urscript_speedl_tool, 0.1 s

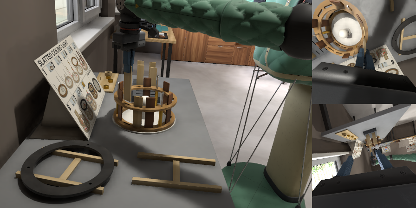R -42 286 1740, -8 42 -90, 100 -1 -9, 66. L -72 271 888, 0 100 0, -60 0 -80, 4. Camera 1259, 3 41 91, 100 -8 0

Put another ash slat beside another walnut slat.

speedl(in_tool([0.000, 0.000, 0.000, 0.00, 0.00, 0.00]), a=5) # right
rq_move(101) # right
speedl(in_tool([0.000, 0.004, 0.021, 0.00, 0.00, 0.00]), a=5) # left
rq_move(255) # left
